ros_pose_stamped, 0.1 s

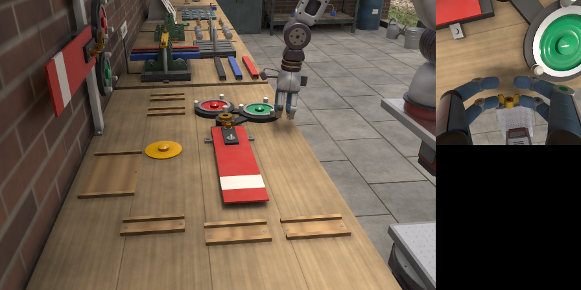R 725 -67 41, 9 0 -100, -17 -99 -1, 20, tips 18 -21 129, 18 16 128, -18 25 131, -18 -24 130. Base. Camera 1018 1017 522, -7 -88 -47, -100 9 -1
pose: {position: {x: 0.7251, y: -0.0669, z: 0.0408}, orientation: {x: -0.996, y: 0.083, z: -0.044, w: 0.003}}
gripper: {position: 0.0202}
thumb: {thumb_x: 0.0184, thumb_y: -0.0205, thumb_z: 0.1286}
index: {index_x: 0.0184, index_y: 0.0156, index_z: 0.1279}
middle: {middle_x: -0.0184, middle_y: 0.0250, middle_z: 0.1307}
ring: {ring_x: -0.0184, ring_y: -0.0240, ring_z: 0.1303}
base: {forward: 0.0000, left: 0.0000, turn_left: 0.000}

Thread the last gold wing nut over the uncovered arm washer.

pose: {position: {x: 0.7323, y: -0.0607, z: 0.0467}, orientation: {x: -0.994, y: 0.050, z: -0.088, w: 0.032}}
gripper: {position: 0.0199}
index: {index_x: 0.0184, index_y: 0.0154, index_z: 0.1277}
middle: {middle_x: -0.0184, middle_y: 0.0178, middle_z: 0.1284}
ring: {ring_x: -0.0184, ring_y: -0.0173, ring_z: 0.1276}
base: {forward: 0.0002, left: 0.0000, turn_left: 0.000}
